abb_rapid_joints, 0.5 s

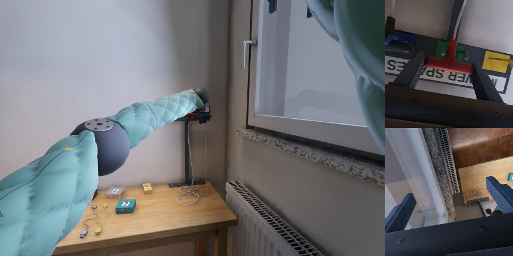R joints 161 -16 123 65 28 115 138, 618 -410 1532, 0 0 -100, 0 100 0, 110. L joints 111 -14 -97 30 -120 56 -125, 1128 -238 1222, 92 1 -40, 0 100 1, 69. Torso joints 465. Camera 153 -24 1285, 96 -23 -14, -23 -97 0
T_ROB_R: MoveAbsJ [160.7,-15.9,123.3,64.5,27.7,114.5,138.0], vmax, fine, tool0;
T_ROB_R: g_MoveTo 110.0;
T_ROB_L: MoveAbsJ [111.4,-13.7,-96.9,29.6,-120.2,56.1,-124.8], vmax, fine, tool0;
T_ROB_L: g_MoveTo 68.8;
Set_torso [464.9];

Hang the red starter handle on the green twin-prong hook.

T_ROB_L: MoveAbsJ [110.1,-15.2,-97.2,26.0,-120.3,54.2,-126.0], vmax, fine, tool0;
T_ROB_L: g_MoveTo 59.0;
